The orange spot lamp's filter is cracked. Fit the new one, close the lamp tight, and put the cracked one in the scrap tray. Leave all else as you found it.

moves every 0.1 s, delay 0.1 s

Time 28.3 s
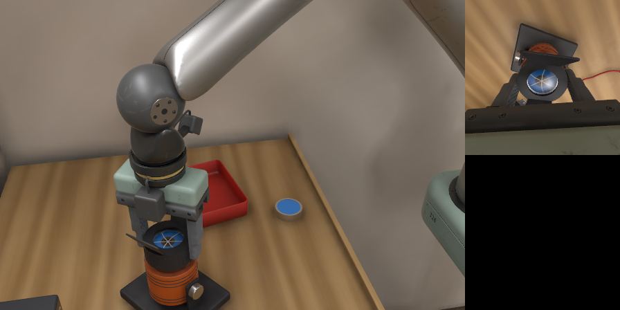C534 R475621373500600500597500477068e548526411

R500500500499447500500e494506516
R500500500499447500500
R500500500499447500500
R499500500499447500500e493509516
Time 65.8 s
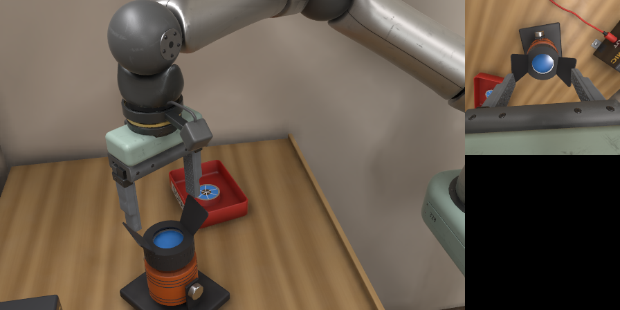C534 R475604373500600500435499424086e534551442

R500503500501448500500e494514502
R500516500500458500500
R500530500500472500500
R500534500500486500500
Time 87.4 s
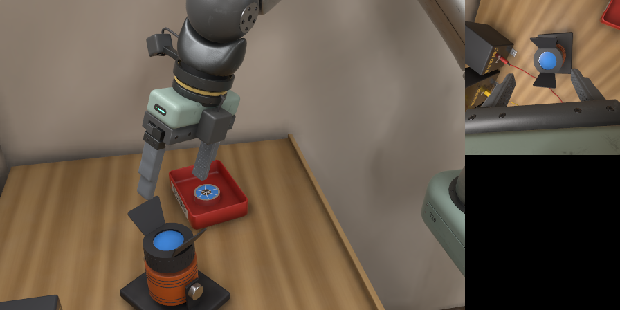C534 R479593374468594491557527577086e557524443

R510492502503486509500e518492511
R503498501501496503500
R499501500
hold
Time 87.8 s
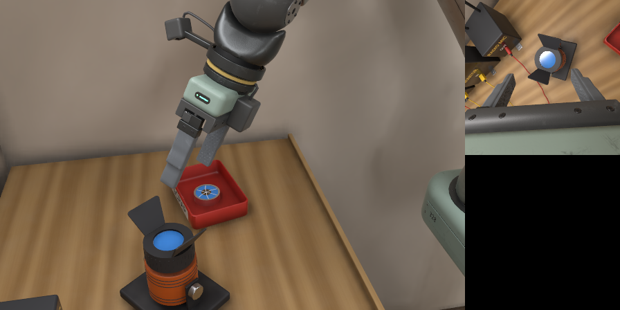C534 R483590375459590488538529588086e566520449

hold
hold
hold
hold
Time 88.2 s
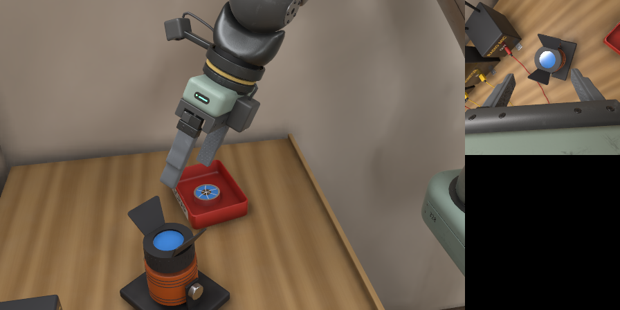C534 R483590375459590488539529587086e566520449

hold
hold
hold
hold
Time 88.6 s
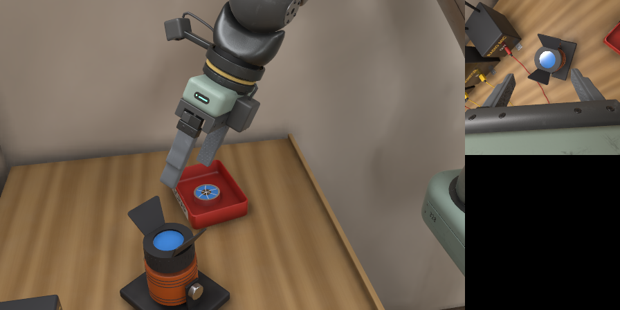C534 R483590375459590488539529587086e566520449

done
